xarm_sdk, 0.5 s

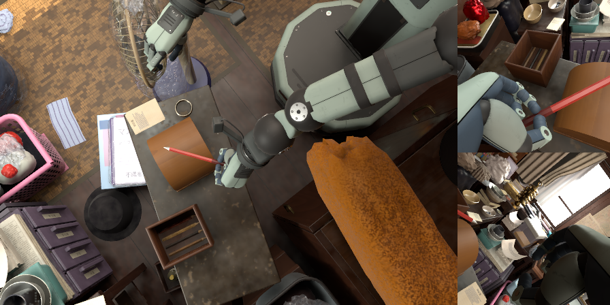R 610 -137 237, 39 9 -92, 90 18 40, 12, tips 14 22 91, 14 57 91, 5 37 63, -9 34 56. L 641 72 143, 11 -50 -86, -72 -64 28, 0, tips 15 -29 91, 16 -45 92, 6 -37 56, -9 -35 50. Camera 667 141 917, -7 -10 -99, -79 61 0
right.set_servo_cartesian([609.9, -136.5, 237.2, 156.7, -0.9, 101.4])
right.set_gripper_position(128)
right.move_thumb(14.0, 21.9, 90.8)
right.move_index(14.4, 56.7, 91.3)
right.move_middle(5.5, 36.6, 62.7)
right.move_ring(-8.5, 33.8, 55.7)
left.set_servo_cartesian([640.8, 71.8, 143.1, 162.2, -25.2, -40.7])
left.set_gripper_position(0)
left.move_thumb(14.6, -29.2, 90.5)
left.move_index(16.5, -44.8, 91.8)
left.move_middle(5.6, -36.6, 56.2)
left.move_ring(-8.5, -34.8, 50.1)

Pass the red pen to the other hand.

right.set_servo_cartesian([628.8, -110.7, 208.9, 150.8, -0.6, 104.4])
right.move_thumb(14.1, 22.1, 90.7)
right.move_index(14.2, 56.8, 90.8)
right.move_middle(4.8, 36.6, 62.3)
right.move_ring(-8.3, 33.8, 56.0)
left.set_servo_cartesian([619.0, 8.7, 149.3, 153.6, -27.3, -56.2])
left.move_thumb(14.4, -31.5, 88.9)
left.move_index(16.1, -41.7, 89.9)
left.move_middle(5.6, -36.6, 56.3)
left.move_ring(-8.5, -34.8, 50.2)
